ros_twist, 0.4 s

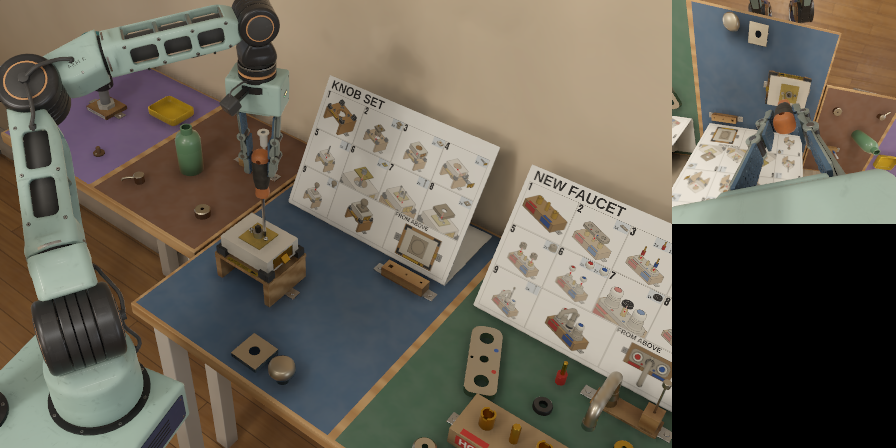R 502 -18 1102, -1 2 -100, -21 98 2, 31. Base. Camera -475 -615 1963, 68 31 -66, 42 -91 1

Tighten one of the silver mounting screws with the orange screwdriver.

twist: {linear: {x: -0.006, y: -0.008, z: 0.000}, angular: {x: 0.02, y: -0.04, z: 2.24}}
gripper: {position: 0.000}
cmd_vel: {linear: {x: 0.000, y: 0.000}, angular: {z: 0.000}}
